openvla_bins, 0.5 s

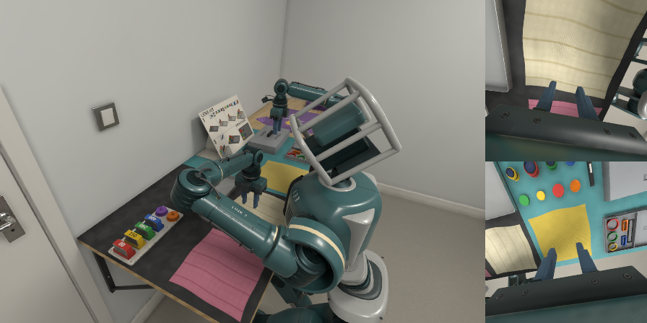R 167 -153 1191, -2 86 52, 46 -45 76, 38. L 29 158 942, -1 86 51, 85 28 -44, 38. Base. Camera 716, 2 -86 -51

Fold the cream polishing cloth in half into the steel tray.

128 128 128 128 128 128 89 128 128 128 128 128 128 88 122 164 129
